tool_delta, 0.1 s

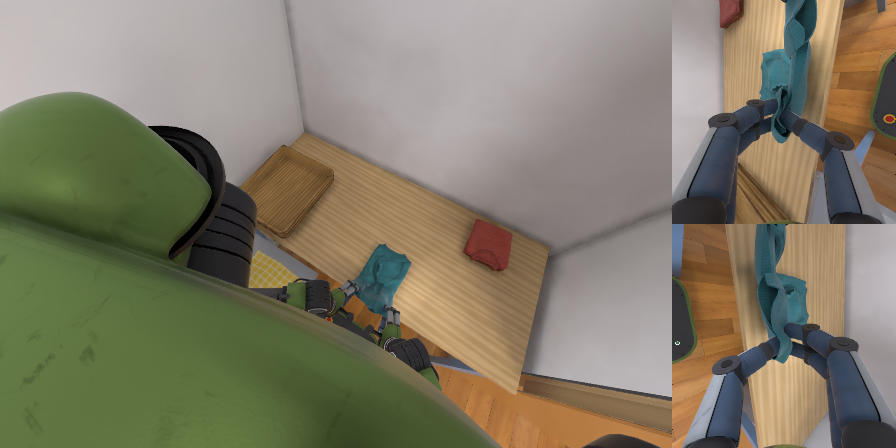R 173 836 85, 10 67 74, 37 -71 60, 0, tips 0 -4 141, 12 9 145, -12 9 144. L 62 836 154, 62 67 41, -38 71 -59, 0, tips 0 2 141, 12 -11 146, -12 -14 144. Base. Camera 1021, 0 89 46, 100 0 0

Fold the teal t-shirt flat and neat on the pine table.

R499502503500500500501t500513493i500486494m500490495 L499498503500500500500t500488492i500517493m500509496 B502500500
